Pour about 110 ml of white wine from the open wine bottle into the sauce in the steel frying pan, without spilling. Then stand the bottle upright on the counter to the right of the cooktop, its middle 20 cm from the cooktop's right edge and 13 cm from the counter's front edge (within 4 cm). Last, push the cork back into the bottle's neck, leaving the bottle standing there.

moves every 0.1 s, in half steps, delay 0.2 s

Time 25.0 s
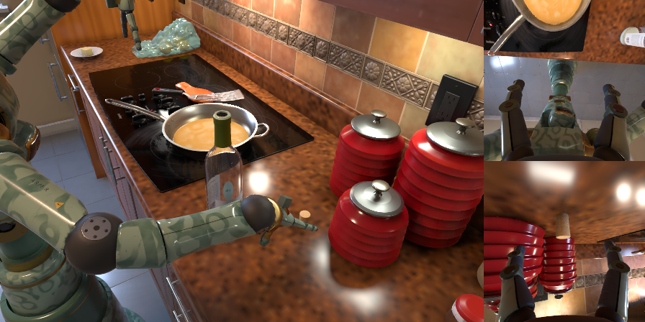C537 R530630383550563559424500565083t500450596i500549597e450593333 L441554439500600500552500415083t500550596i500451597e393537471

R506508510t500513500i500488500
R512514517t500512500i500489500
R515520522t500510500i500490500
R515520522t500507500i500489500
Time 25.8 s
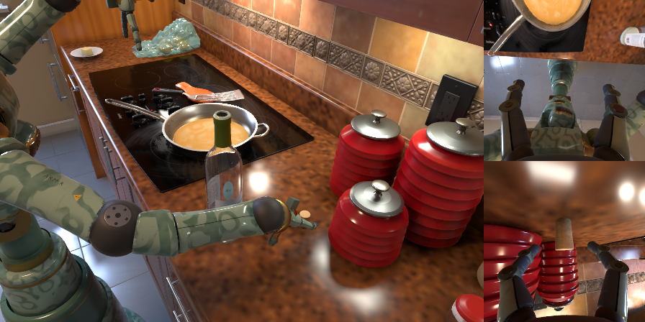C537 R535636389550563559424500565051t500467597i500529597e454597345 L441555440500600500552500415083t500550596i500451597e393537471

Rt500501500i500493499
Rt500513498i500473491
Rt500506499i500491498
Rt500502500i500506501
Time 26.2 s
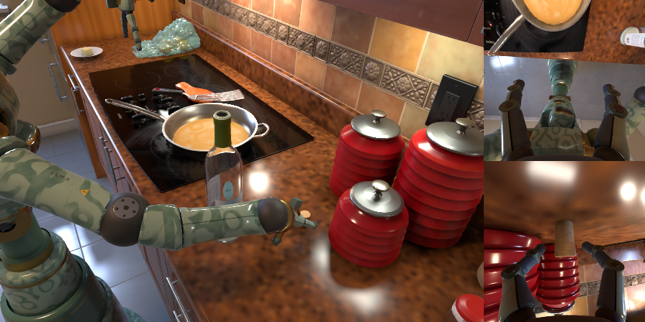C537 R537637390550563559424500565039t500473597i500523597e455597349 L441555439500600500552500415083t500550596i500451597e393537471

Rt500497500i500515503
Rt500497501
R492498500i500505500
Ri500501500
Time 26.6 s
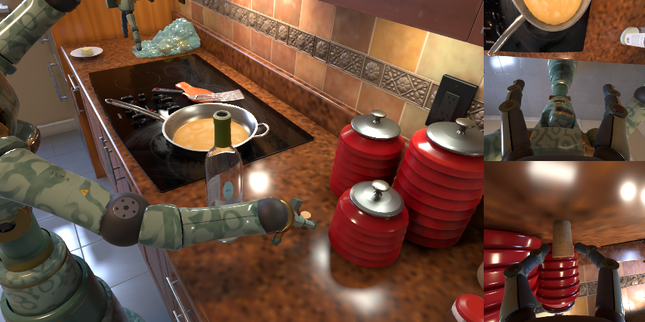C537 R537637390550563559424500565030t500478596i500519596e455597349 L441555439500600500552500415083t500550596i500451597e393537471

hold
R496496501
hold
Rt500506499i500495500
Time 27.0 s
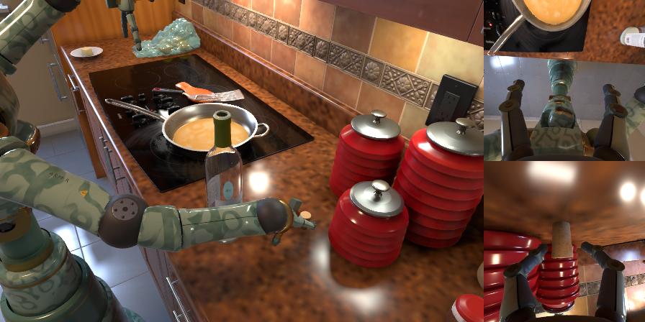C537 R536638390550563559424500565037t500476597i500523597e454598348 L441555439500600500552500415083t500550596i500451597e393537471

hold
Ri500495500
Rt500505500i500495500
Ri500495500
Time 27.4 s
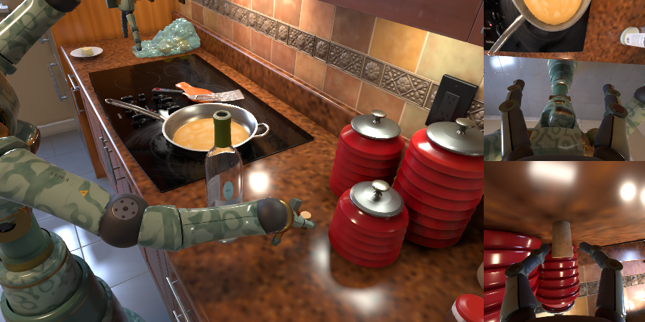C537 R537638390550563559424500565030t500480596i500520597e454597348 L441555439500600500552500415083t500550596i500451597e393537471

Rt500504500i500495500
Rt500504500i500495500
Rt500502499i500496499
Rt500506498i500490496
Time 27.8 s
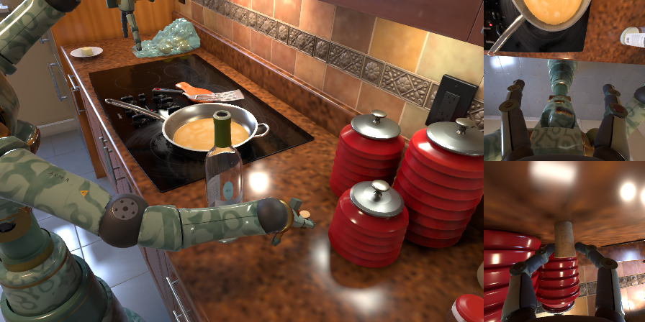C537 R537638390550563559424500565021t500484596i500516597e454598348 L441555439500600500552500415083t500550596i500451597e393537471

Rt500510496i500484493
R494486499t500511496i500484493
R491466494t500512496i500485494
R491442488
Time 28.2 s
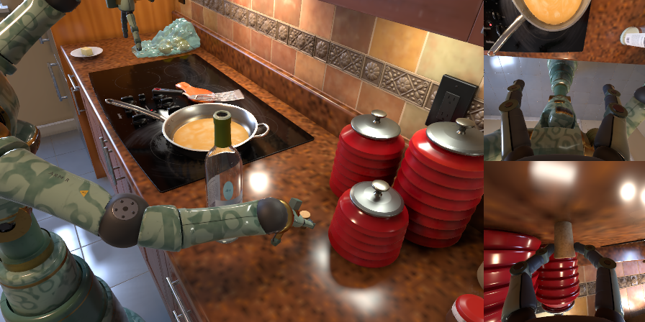C537 R537638390550563559424500565018t500485596i500514596e454598348 L441555439500600500552500415083t500550596i500451597e393537471

R487420485
R485404486
R480396489
R477394493
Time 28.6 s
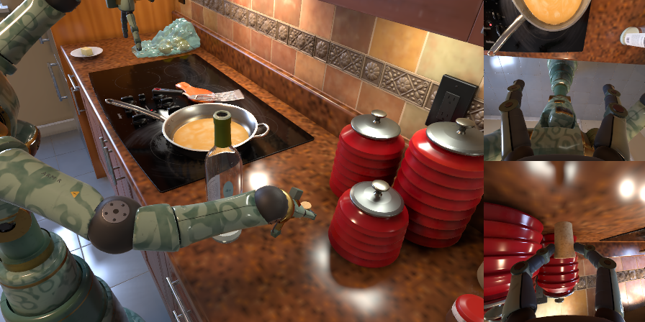C537 R535626388550563559424500565018t500486596i500514596e454593341 L441555439500600500552500415083t500550596i500451597e393537471

R475394494
R470394495
R466396496
R462398497
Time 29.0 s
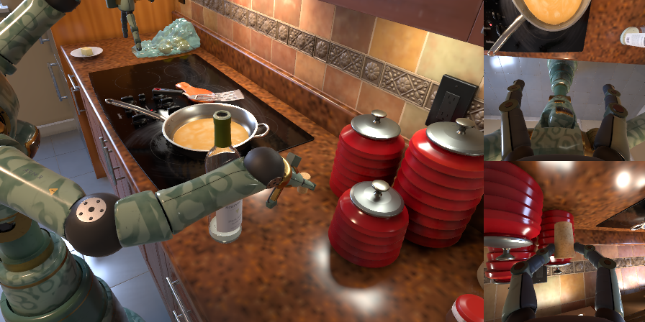C537 R531604386550563559424500565018t500486596i500514596e452583333 L441555439500600500552500415083t500550596i500451597e393537471

R459398501
R452402503
R446406502
R438410502
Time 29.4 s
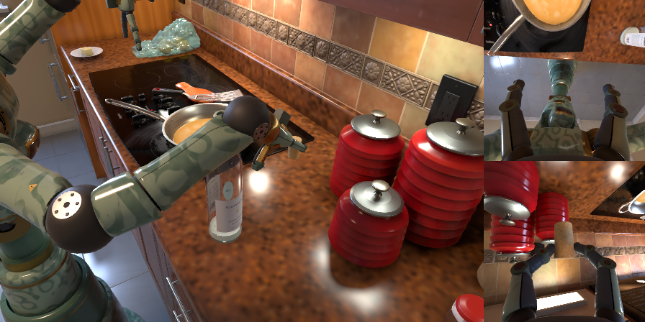C537 R524582385551563559424500565018t500486596i500514596e451576329 L441555439500600500552500415083t500550596i500451597e393537471

R430414502
R421426502
R416442501
R418466499
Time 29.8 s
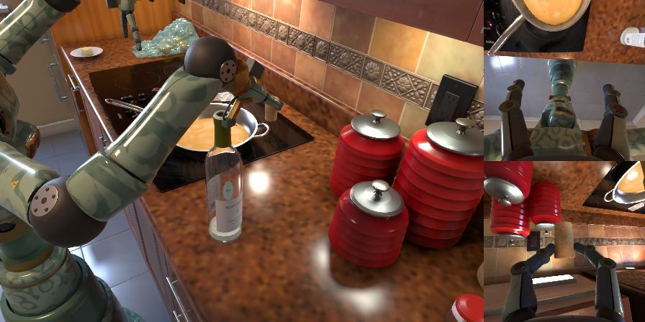C537 R511562385551563559424500565018t500486596i500514596e449571326 L441555439500600500552500415083t500550596i500451597e393537471

R429492497
R449512498
R473522500
R489518502
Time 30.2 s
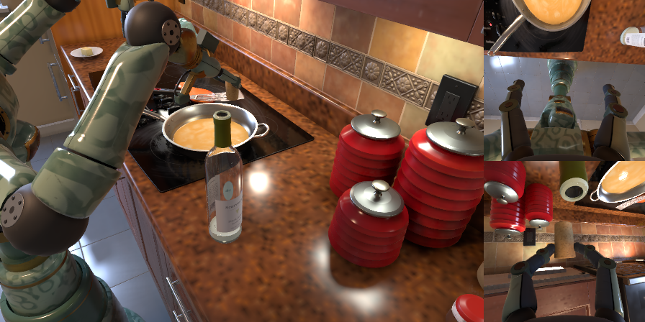C537 R495555385551563559424500565018t500486596i500514596e445569321 L441555439500600500552500415083t500550596i500451597e393537471

R496510501
R498504501
hold
R496498501
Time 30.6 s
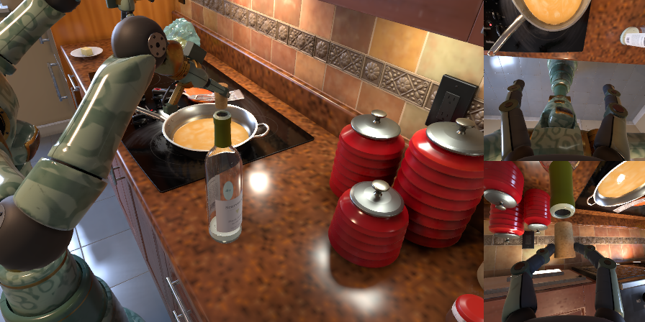C537 R492559384550563559424500565018t500486596i500514596e442570317 L441555439500600500552500415083t500550596i500451597e393537471

hold
hold
hold
hold
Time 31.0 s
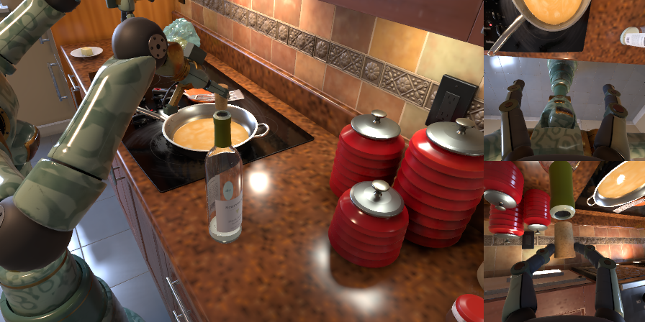C537 R492559385550563559424500565018t500486596i500514596e442570317 L441555439500600500552500415083t500550596i500451597e393537471

R498498501
hold
hold
hold
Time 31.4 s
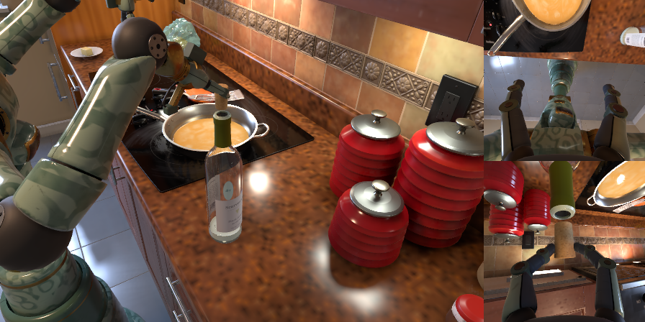C537 R492559385550563559424500565018t500486596i500514596e442570317 L441555439500600500552500415083t500550596i500451597e393537471

R498502501
R498506501
R498510501
R498512501
